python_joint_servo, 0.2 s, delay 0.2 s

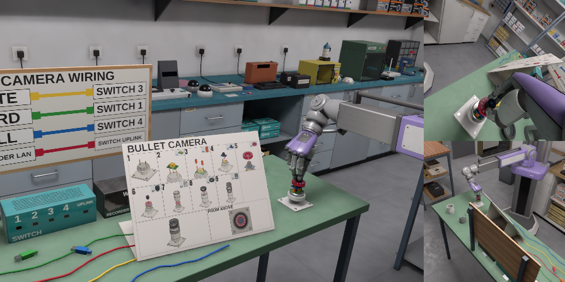R joints 31 86 178 36 -100 -108, 621 -217 103, -1 2 -100, 19 98 2, 14, tips 14 32 122, 24 62 123, 7 61 123, -8 28 64, -17 31 57. Torso joints 694. Base. Camera 300 890 604, 47 -81 -35, -85 -53 8
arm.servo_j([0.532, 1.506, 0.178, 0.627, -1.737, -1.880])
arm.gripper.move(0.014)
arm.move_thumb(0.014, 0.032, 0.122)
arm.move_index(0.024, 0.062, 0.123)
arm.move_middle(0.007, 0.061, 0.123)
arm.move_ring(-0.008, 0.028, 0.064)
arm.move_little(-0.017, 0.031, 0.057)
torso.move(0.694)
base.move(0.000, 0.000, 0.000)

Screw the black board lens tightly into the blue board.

arm.servo_j([0.532, 1.500, 0.178, 0.626, -1.733, -1.884])
arm.gripper.move(0.000)
arm.move_thumb(0.016, 0.044, 0.118)
arm.move_index(0.023, 0.057, 0.122)
arm.move_middle(0.007, 0.054, 0.121)
